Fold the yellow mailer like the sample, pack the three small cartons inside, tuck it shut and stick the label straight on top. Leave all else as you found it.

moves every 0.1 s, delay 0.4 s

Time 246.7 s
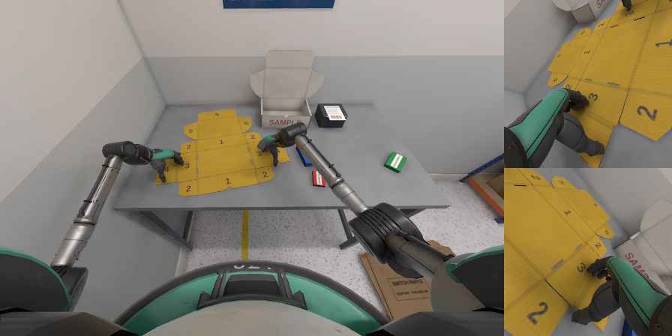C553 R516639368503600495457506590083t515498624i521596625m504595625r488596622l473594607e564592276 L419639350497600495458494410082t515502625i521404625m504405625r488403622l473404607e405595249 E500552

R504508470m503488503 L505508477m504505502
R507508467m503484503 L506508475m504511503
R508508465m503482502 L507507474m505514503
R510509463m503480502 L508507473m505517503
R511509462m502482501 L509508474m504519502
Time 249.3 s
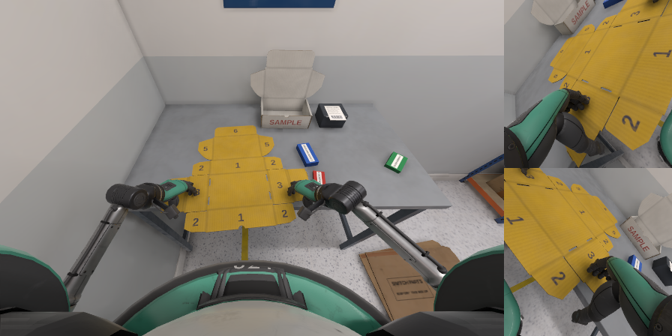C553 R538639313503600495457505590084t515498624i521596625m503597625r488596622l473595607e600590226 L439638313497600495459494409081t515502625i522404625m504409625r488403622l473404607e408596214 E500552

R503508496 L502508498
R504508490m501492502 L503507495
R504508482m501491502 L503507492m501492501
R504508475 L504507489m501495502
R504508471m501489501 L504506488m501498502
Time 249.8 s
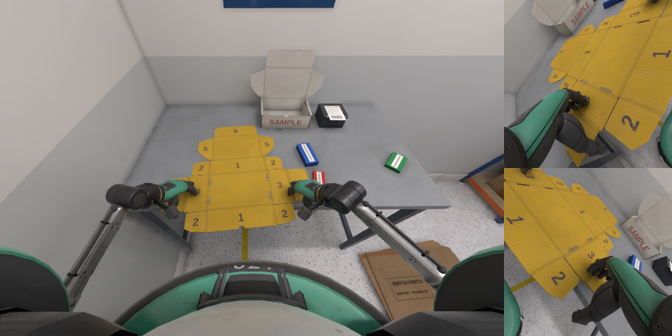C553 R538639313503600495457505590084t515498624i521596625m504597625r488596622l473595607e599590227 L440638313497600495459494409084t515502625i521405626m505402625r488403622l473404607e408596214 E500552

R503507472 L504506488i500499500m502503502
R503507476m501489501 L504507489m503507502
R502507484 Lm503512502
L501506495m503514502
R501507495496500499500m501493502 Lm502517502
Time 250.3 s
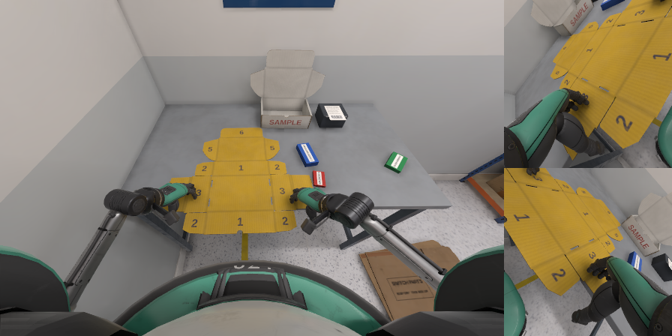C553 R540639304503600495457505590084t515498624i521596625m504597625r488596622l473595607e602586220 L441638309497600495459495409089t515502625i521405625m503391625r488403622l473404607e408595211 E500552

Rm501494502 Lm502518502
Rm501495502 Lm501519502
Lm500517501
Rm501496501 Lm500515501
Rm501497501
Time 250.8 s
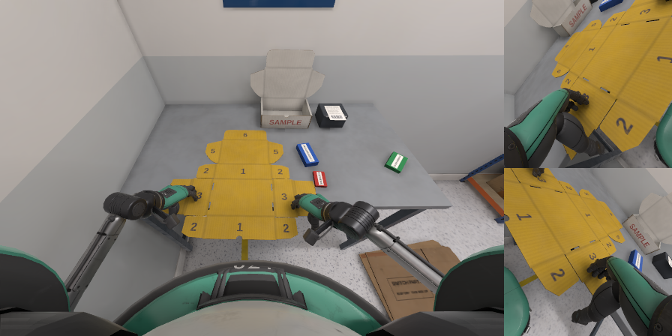C553 R540639299503600495458506590082t515498624i521596625m504593625r488596622l473595607e604583215 L441638308498600495459495409087t515502625i521404625m505395625r488403622l473404607e408595208 E500552

Lm499510501
Rm501498502
Lm498508501
Rm501499502 Lm498507501
Lm498506501
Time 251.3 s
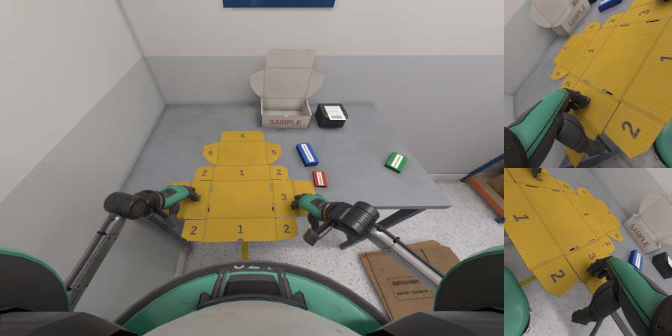C553 R540639299503600495458506590082t515498624i521596625m504593625r488596622l472595607e604583215 L442638308498600495458494409082t515502625i521404625m506406625r488403622l473404607e408595209 E500552

Rm501499501
Rm501500501 Lm499505501
R502494499 Lm499504501
R504474501m501500502
R512468513m500500501 Lm499503502
R524480527499498500500m499501499 Lm498502502
R533494537499498500500
R536499541499498500500m499501499 Lm498501501
R536501542499498500500
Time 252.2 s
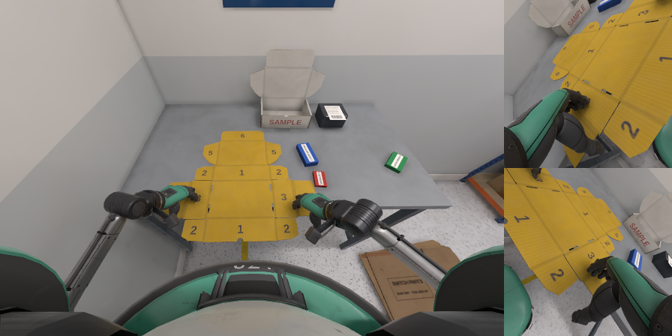C553 R540635299503600493458508590082t515498624i521596625m505594626r488596622l472595607e605582217 L442638307498600495458494410081t515502625i521404625m504407625r488403622l473404607e408595209 E500552

R536501541500498500500 Lm499500501
R532505536500498500500 Lm499499501
R527512530
R517516520501499500500 Lm499498502
R507516509
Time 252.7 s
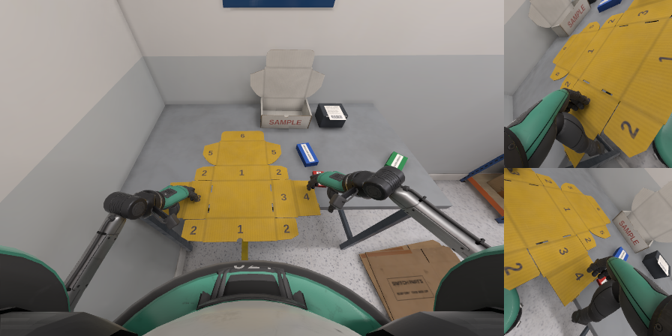C553 R556631316503600491455509589083t515498624i521596625m504595626r488596622l472595607e611577228 L442638307498600495458494410081t515502625i521404625m504407625r488403622l473404607e408595209 E500552

R500511501 Lm498497502
R499505500 Lm498496501
hold
R499503500499500500500m501501500 L498507499m498496501
hold
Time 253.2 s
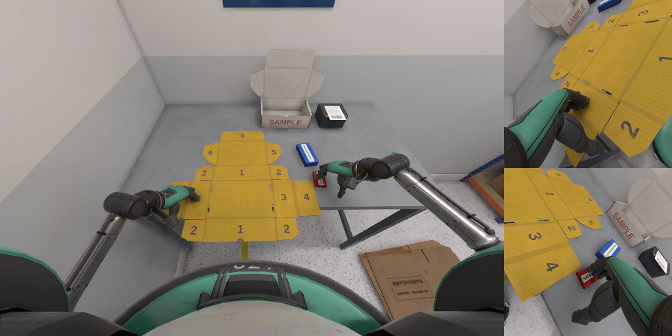C553 R568636329503600492452509587083t515498624i521596625m504596626r488596622l472595607e610578235 L441638307497600494458494410081t515502625i521404625m504407625r488403622l473404607e408595209 E500552

Lm498496501
hold
R499502500 Lm499495501
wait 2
R502502500 Lm498494501
R511502500
R522502501m500501501
R528502502 Lm498494501
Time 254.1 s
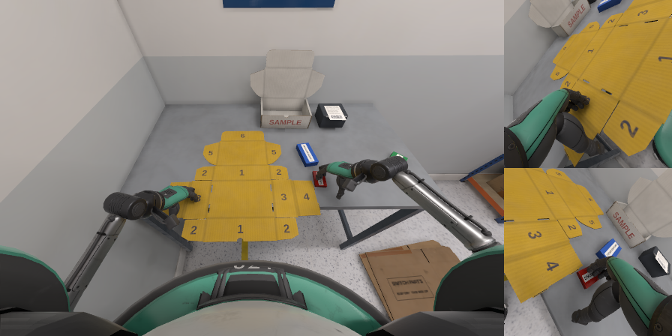C553 R568637329503600493452508588083t515498624i521596625m504596625r488596622l472595607e610579235 L442638307497600495458494410082t515502625i521404625m504405625r488403622l473404607e408595209 E500552

R529503502
R528503502 Lm498493501
R529502502m500499500
R528501502
R527501502
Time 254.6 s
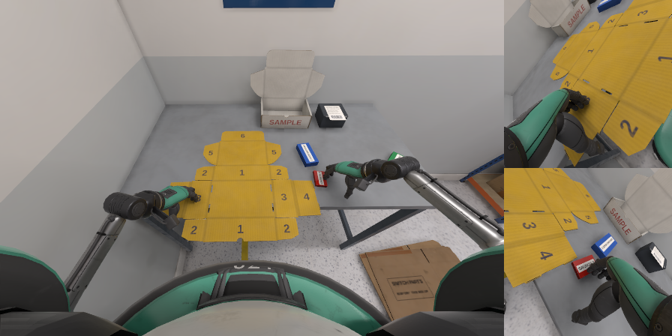C553 R577637329503600492452508587084t515498624i521596625m505597626r488596622l472595607e612576234 L442638307498600495458494410082t515502625i521404625m504405625r488403622l473404607e408594209 E500552

R527501503
R525502503 Lm499492501
R515501502
R505501501
Lm498491501
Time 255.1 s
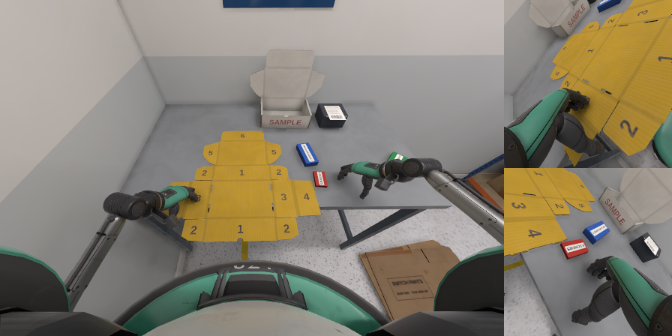C553 R591638330503600492452509587083t515498624i521596625m504596626r488596622l472595607e615572233 L441638307497600495458494410082t515502625i521404625m504405625r488403622l473404607e408594209 E500552

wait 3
Lm498491501
hold
Lm499490501
hold
hold
Lm498490501
hold
R499500502
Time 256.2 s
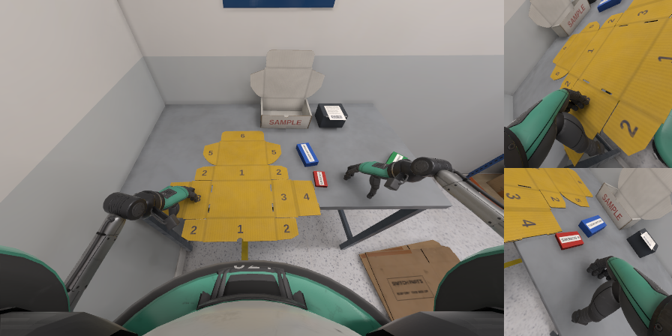C553 R597638330503600492452509587083t515498624i521596625m504596626r488596622l472595607e615571233 L441638307497600495458494410083t515502625i521404625m504405625r488403622l473404607e408594209 E500552

Lm498489501
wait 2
R487485503500502500500t500498500i500502500m500502500r500502500l500503499 Lm498489500
R475472505500505500500
R469475509501510500500
R468490511502515500500 Lm498488500
R468499512502517500500
R469501512502517501500
R470501513503517501500
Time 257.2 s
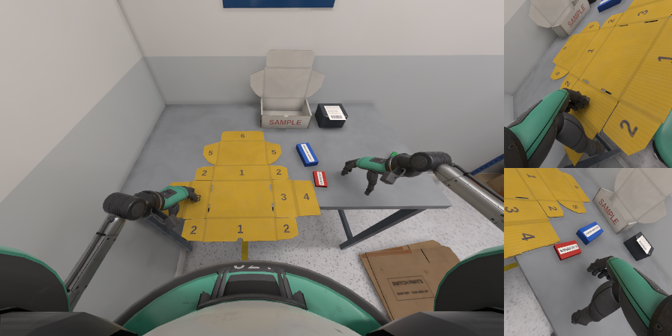C553 R590631331503600492457509590087t515496624i521598625m504598626r487598622l472598606e616569233 L441638307497600495458494409083t515502625i521404625m504405626r488403622l473404607e408594209 E500552

R470502513503518500500
R470502513503518500500 Lm499491500
R471503512502517500500
R477510510502513500500
R484518507501508500500 Lm499492500
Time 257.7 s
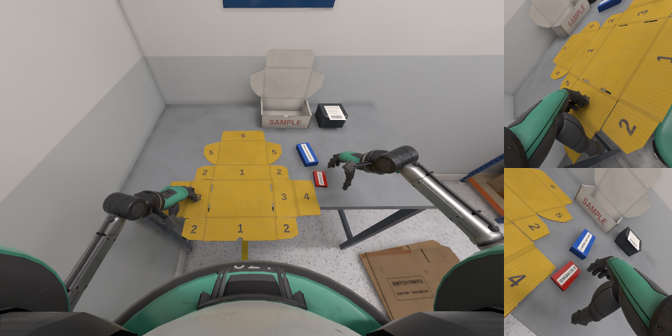C553 R575630337500600496485504599087t515496624i521598625m504598626r487598622l472598606e610578236 L441638307497600495458494409084t515502625i521404625m504402625r488403622l473404607e408594209 E500552

R493525504501504500500
R498524502
R500516501
Lm499493501
hold
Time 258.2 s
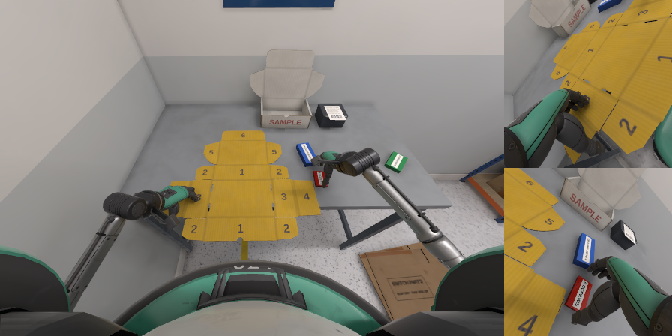C553 R563637342499600499508501600087t515496624i521598625m504598626r487598622l472598606e597591240 L441638307497600495458494409084t515502625i521404625m504402625r488403622l473404607e408594208 E500552

R500501501t500503500i500496500m500498500r500498500
Rt500505500i500494500m500496500r500496500l500498501 Lm499494501
Ri500494500r500496500
Rt500504500i500494500m500496500r500496500l500497501
Rt500504500i500494500m500495500r500496500l500496502 Lm499494501
Rt500504500i500494500r500495500l500498501 Lm499495501
Rt500504500i500494500m500495500r500495500l500496502
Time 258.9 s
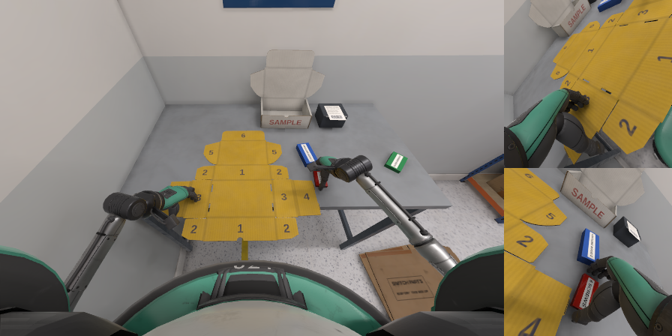C553 R563641342500600500508500600082t515499625i521594625m504597626r488596622l472598606e596592240 L441638307497600495458494409084t515502625i521404625m504403625r488403622l473404607e408594209 E500552

Rt500499500i500499500m500495500r500495500
Rt500499500m500495500r500495500l500496501
Rm500495500r500495500l500494501 Lm499496501
Rm500495500r500495500l500494500
Rm500495500r500501500l500495500
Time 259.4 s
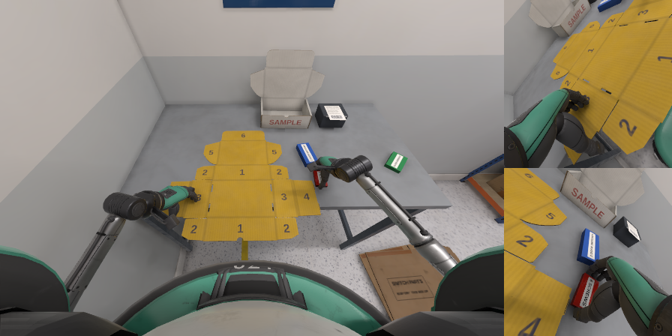C553 R563641342500600500508500600069t515504624i521586625m504590625r488588622l472592608e596592240 L441638307497600495458494409084t515502625i521404625m504403625r488403622l473404607e408594209 E500552

Rm500495500l500496500
Rt500503500i500498500m499500500r500499500
Rt500508500i500496500m500499499r500499500
Rt500513500i500494500m500498499 Lm499497502
R500499501t500513500i500494500m500496499r500498500
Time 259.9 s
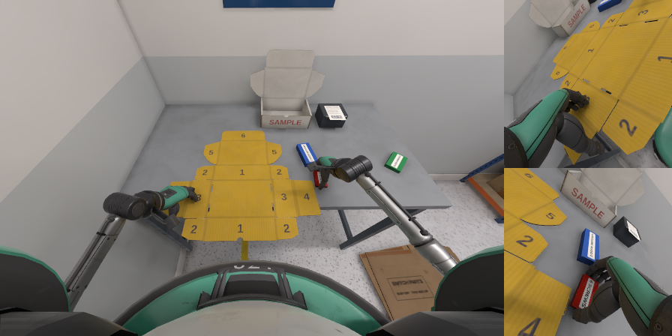C553 R563641342500600500508500600069t515501624i521586625m504584625r487585622l472583609e596592240 L441638307497600495458494409083t515502625i521404625m504403625r488403622l473404607e408594209 E500552

R499489501t500513500i500492500m500494500l500499500
R499481501l500498500 Lm499497501
R499484501
hold
R500499501
hold
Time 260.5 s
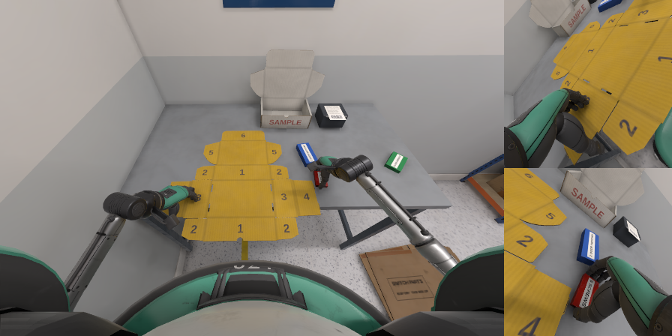C553 R563639341500600500508500600065t515504624i521584625m504584625r487584622l472581609e597591240 L441638307497600495458494409083t515502625i521404625m504404626r488403622l473404607e408594209 E500552

R503500502
R521500504
R542500505
R554500506
R555500506 Lm499498501
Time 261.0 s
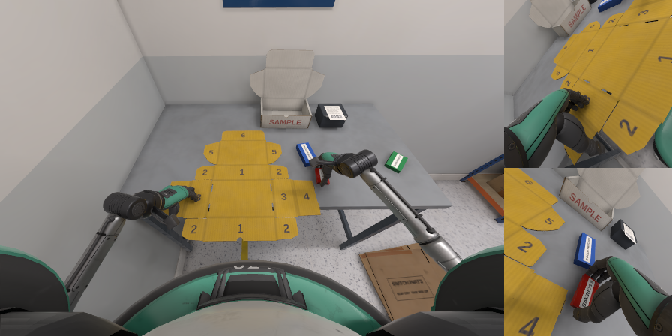C553 R563635341500600500508500600065t516504624i521584625m504584626r487584622l472580609e597591240 L441638307497600495458494409083t515502625i521404625m504403625r488403622l473404607e408594208 E500552

R550502506
R541506505
R524512503
R509514502
R500511501
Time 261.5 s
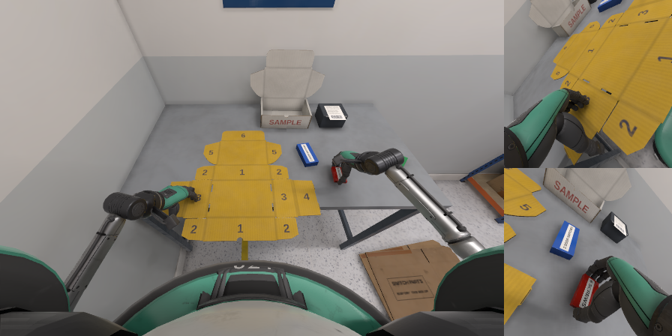C553 R583635343499600500508500600065t516504624i521584625m504584626r487584622l472580609e605584238 L441638307497600495458494409083t515502625i521404625m504403625r488403622l473404607e408594209 E500552

hold
hold
Rt499513500
Lm500498501
hold
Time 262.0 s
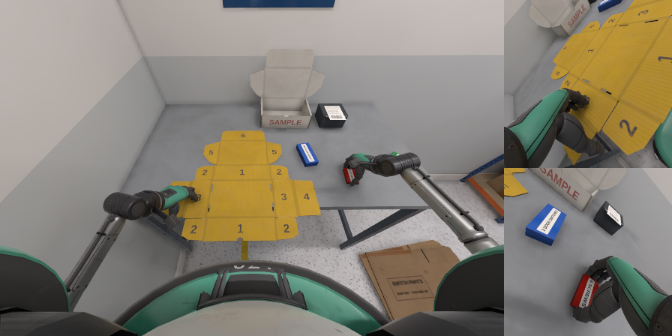C553 R594640345499600500508500600065t516504624i521584625m504584626r487584622l472580609e607582238 L441638307497600495458494409083t515502625i521404625m504404625r488403622l473404607e408594209 E500552

hold
R499500500
hold
Lm499499501
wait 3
Lm499499502
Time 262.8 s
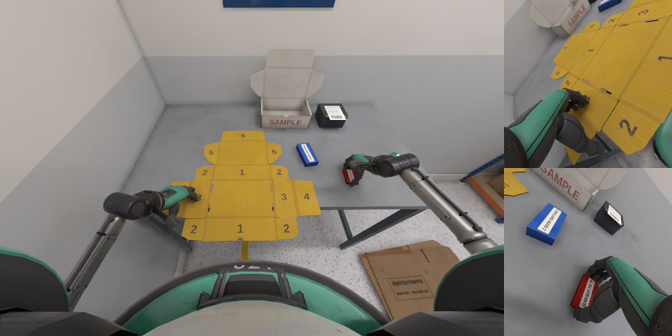C553 R594641344500600500508500600065t515504624i521584625m504584626r487584622l472580609e607582237 L441638307497600495458494409083t515502625i521404625m504404625r488403622l473404607e408595208 E500552

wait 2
Rt500506500i500497500m500498500r500499500
Rt500501500i500499500m500499500r500499500
Rt500499500i500501500m500501500r500501500l500501500
Rt500499500i500502500m500502500r500502500l500502500
Rt500499500i500503500m500503500r500503500l500503500
Rt500498500i500503500m500503500r500504500l500504500
Rt500493500i500510500m500510500r500511500l501509499
Rt500495500l501512498
Rt500499501
Rl500505498
R499490500t500502500l499503499
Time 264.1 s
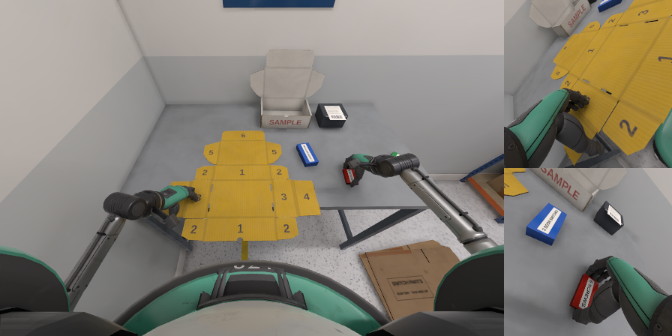C553 R594640344500600500508500600071t515501624i521587625m504587626r487587622l472583609e607582237 L441638307497600495458494409083t515502625i521404625m504404625r488403622l473404607e408595209 E500552

R497473499
R485468495500498500500
R467480489500495500500
R453494483500492500500
R448500481501492500500
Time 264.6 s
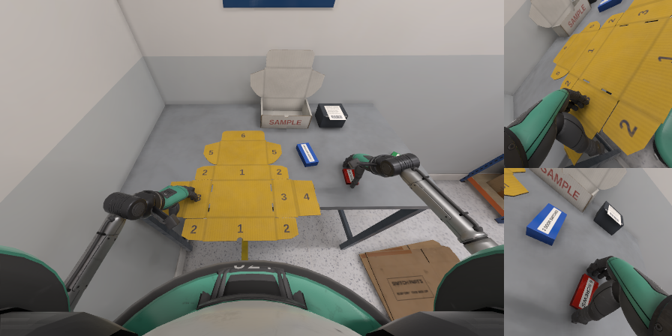C553 R594639344500600500508500600083t515497625i521596625m504596626r487597622l473596607e607582237 L441638307497600495458494409083t515502625i521404625m504404625r488403622l473404607e408595208 E500552

R448501481501492500500 L497497500497500501500
R448501481501492500500 L496478502498502500500
R448501481500491501500 L493467510501505498500
R448501480500491501500 L490470517505509495500m501501499
R449501480501492501500 L487480521508511493500
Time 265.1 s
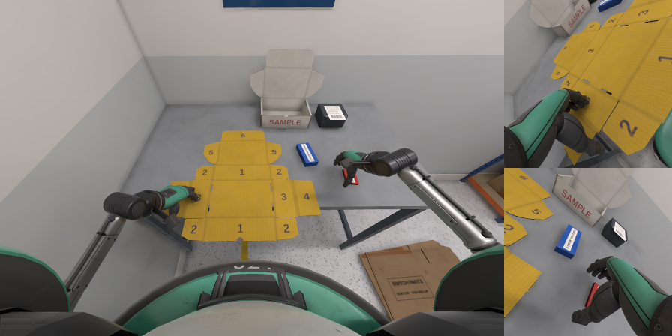C553 R578630338500600501499499600083t515498624i521596625m504596626r487597622l472597606e608581234 L441638307497600495458494409083t515502625i521404625m504404625r488403622l473404607e408595209 E500552

R448501480501492500500 L485486523509512492500
R448501480501492500500 L485488523509513492500
R449501481501491500500 L485488524509513493500
R449501481501491501500 L485488523509512493500
R449501480501492501500 L485488523509512492500
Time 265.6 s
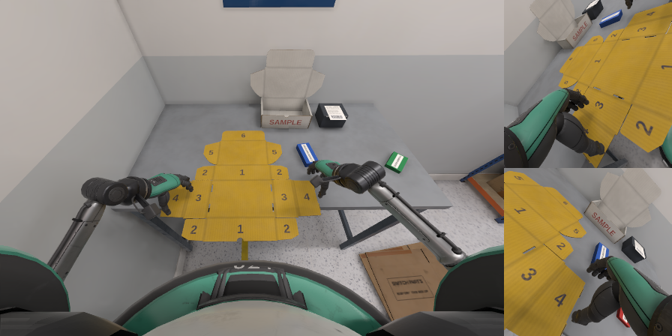C553 R549631327499600503484497599083t515498624i521596625m504596626r487597622l472597606e600589231 L437626314504600502446504416083t515502625i521404625m504404626r488403622l473404607e401592214 E500552

R449501480501492501500 L486488523509512492500
R449501480501492500500 L485488524510512493500
R450502481501492500500 L488490519508510494500
R452505481501492500500
R463511485500494501500 L499499502
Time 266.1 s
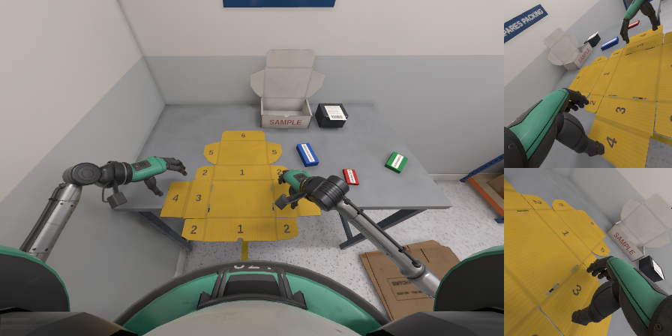C553 R525631317498600504470495595083t515498624i521596625m504596626r487597622l472597606e592595231 L431621325517598514432522430083t515502625i521404625m504404626r488403622l473404607e397591222 E500552

R480519492500497501500
R494520497
R500511499
hold
hold
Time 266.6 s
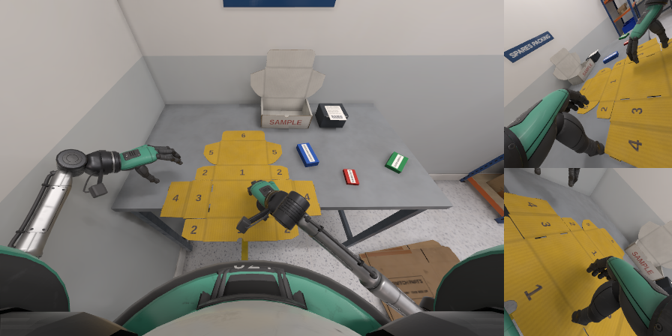C553 R501633308497600506458494591083t515498624i521596625m504596626r487597622l472597606e579602232 L427617333527594521426534443083t515502625i521404625m504404626r488403622l473404607e396591229 E500552

R500500500
hold
hold
R501500500
hold
hold
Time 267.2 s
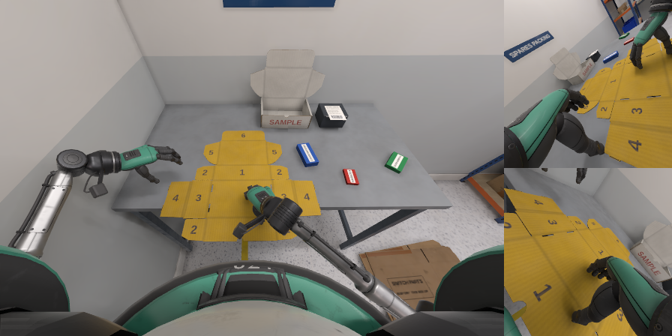C553 R499639308497600506457493590083t515498624i521596625m504596626r487597622l472597606e578602231 L427617333527594521426534443083t515502625i521404625m504404626r488403622l473404607e396591229 E500552

hold
Lt504498500i501497499
Lt530481500i502487496m500491500r500497500l499498499
Lt553453488i503473489m500473497r499485497l497493497
Lt551429469i504464480m500461490r497466488l493485491
Lt518421455i504469478m500457478r496461480l490478484
Lt486438461r497476486l491482485
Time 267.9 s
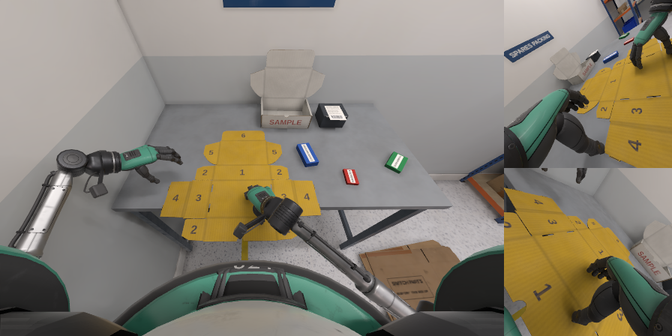C553 R499639307497600506457493590083t515498624i521596625m504596626r487597622l472597606e579602231 L427617333527594521426534443083t519501625i521402625m504403626r488403622l473404607e396591229 E500552

Li501491491m500486487r498490492l494486486
Lt487488493i501498498m500497497
Lt496502505i501507507m500525517r500506505l498497496
Lt494511513i502515513m501581518r503553519l501521512
Lt486517516i502525519m501606478r506595494l510564509
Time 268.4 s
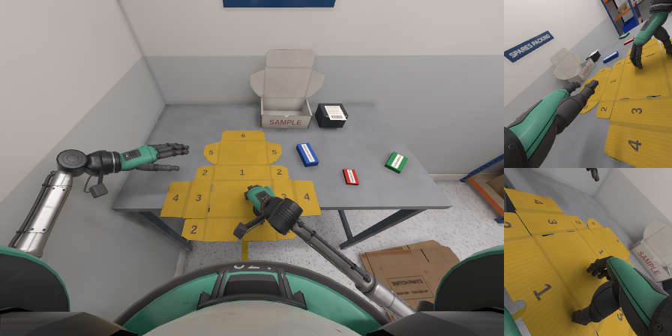C553 R499639307497600506457493590083t515498624i521596625m504596626r487597622l472597606e579602231 L427617333527594521426534443034t565403579i526359600m504350605r484361604l463384593e396591229 E500552

Lt478519512i502520513m501576441r506587452l516579476
Lr503544439l512554452
Lt490507502i500509504l507516459
Lt498503502m500500494l503500483
Lt500502501r500499497l501499495
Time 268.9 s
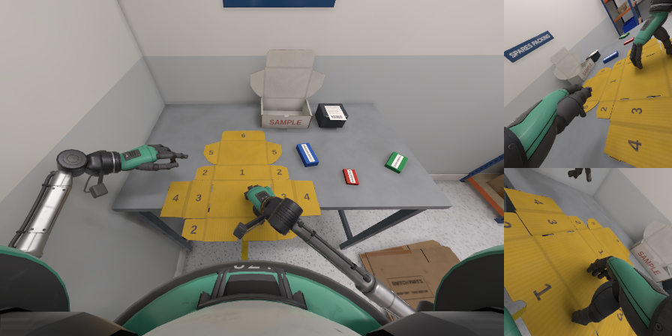C553 R499639307497600506457493590083t515498624i521596625m504596626r487597622l472597606e579602231 L427617333527594521426534443000t547411591i529378615m505449604r488440611l468429604e396591229 E500552

R500500499503499500500 L499502510t500502500
R500502498508499500500 L497507528501499499500m500500499r500500499
R500503496512500500500 L495510542502498498500
R501504496514500500500 L495512547502498498500
R501504496514499500500 L496519542502498498500
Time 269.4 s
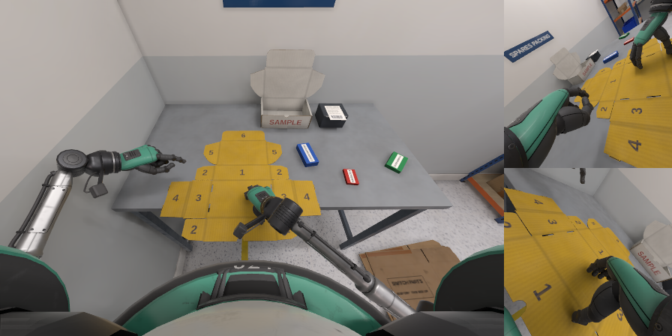C553 R499639308497600506457493590083t515498624i521596625m504596626r487597622l472597606e578602231 L427617333527594521426534443000t533421595i529390621m505460565r490462559l478463555e396591229 E500552

R501504497514499500500 L499531531
R500504496514500500500e502496482 L501541519502499499500
R500504496515500500500 L502546510
R500504497515500500500 L502538504
R501504497514500500500 L502521501
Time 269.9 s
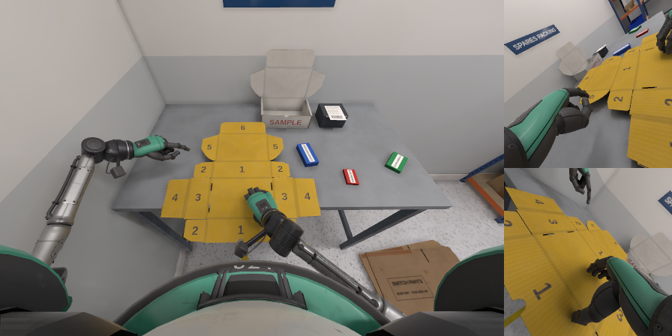C553 R499640307497596529456472586084t516497624i521596625m504596626r487597622l472597606e581600222 L425626354530592523428538442000t533422595i529390621m505460564r490462558l478463555e401592249 E500552

R500504497511500500500 L506507506502501498500
L517504515504505495500
R500501501502500500500 L527504522505506494500
R501500502 L531503524503504496500
Rt500501501 L532502523501502498500
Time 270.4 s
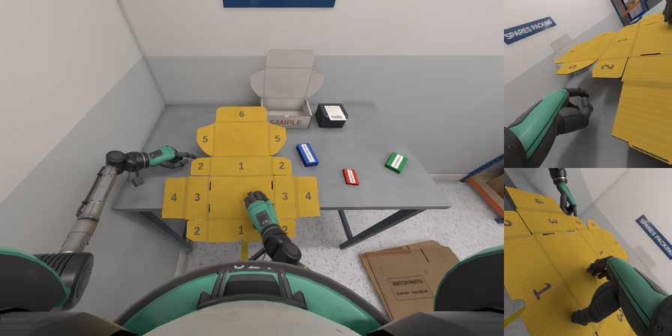C553 R499641306497587549456454578083t515498624i521596625m504596626r487597622l472597606e580599214 L426641358531592525429540442000t533422595i529390621m505460564r490462558l478463555e407594253 E500552

L531500522
L531500521
L530500521
R500500501497500500500t499501500 L524500516
R500499503492500500500 L512500508
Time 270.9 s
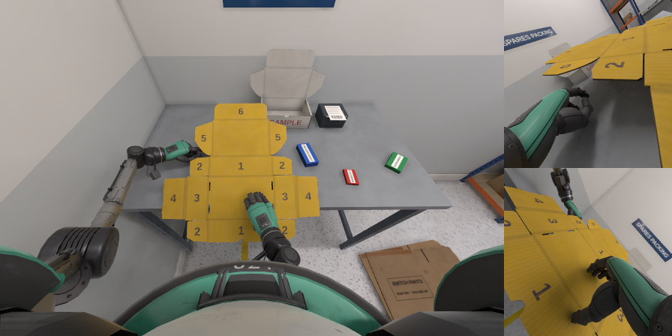C553 R499641306497585552456452576084t515497625i521596625m504596626r487597622l472597606e579599211 L440643368539588527428548450000t533422595i529390621m505460564r490462558l478463555e415593265 E500552

R500498504488500499500 L504499501502500498500
R500497504486500499500 L502497497504501495500
R500497503486500499500 L502496495506502492500
R500497503485500500500 L503495495507503490500
R500498504485500500500 L503495495507503490500
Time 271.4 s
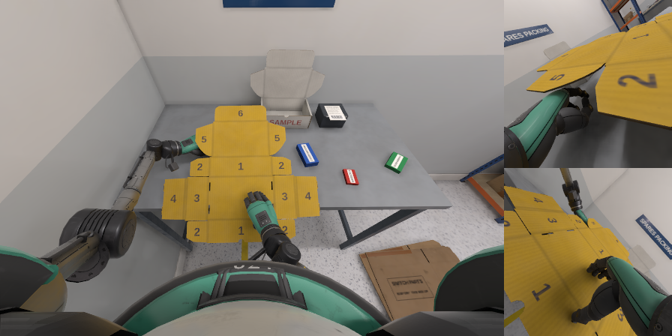C553 R499641306497589546457458580084t515497625i521596625m504596626r487597622l472597606e580599213 L451643376539588527428548450000t533422595i529390621m505460564r490462558l478463555e422590274 E500552

R500499504485500499500m500501500 L504495496506502490500
R500500504485500499500t500500499 L503496497505501493500
R501501505484501499500 L502497499503501496500
R501505504485501498500m500503501
R500512504485500496500
